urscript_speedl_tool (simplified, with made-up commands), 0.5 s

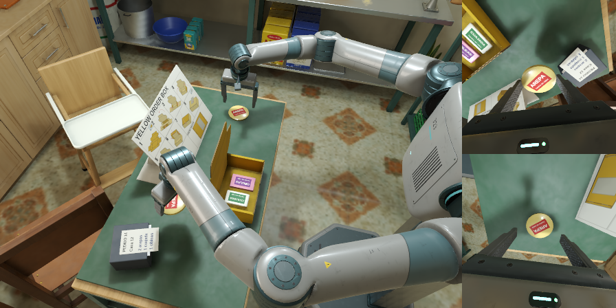R 57 910 995, 4 98 17, -97 0 24, 116. L -162 836 470, -20 96 18, -61 2 -79, 91. Base. Camera 1004, 2 79 61, 100 -2 0

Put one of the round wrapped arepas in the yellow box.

right: speedl(in_tool([0.000, 0.000, 0.000, 0.00, 0.00, 0.00]), a=5)
right: rq_move(24)
left: speedl(in_tool([0.132, -0.066, -0.181, -0.10, 0.05, -0.20]), a=5)
left: rq_move(79)
set_base([0.000, 0.000, 0.000])
